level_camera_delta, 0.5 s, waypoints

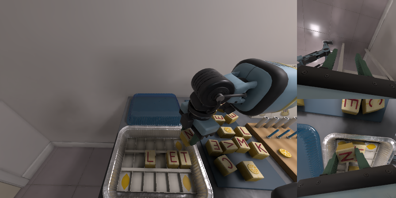R 148 332 203, 1 100 0, 30 0 -95, 45. L -415 290 57, 0 100 1, 1 -1 100, 50. Base. Head -10 38. Camera 449, 0 62 78, 100 0 0

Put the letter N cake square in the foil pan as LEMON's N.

R447521517501536501499 L500500500500500500500 B500500500
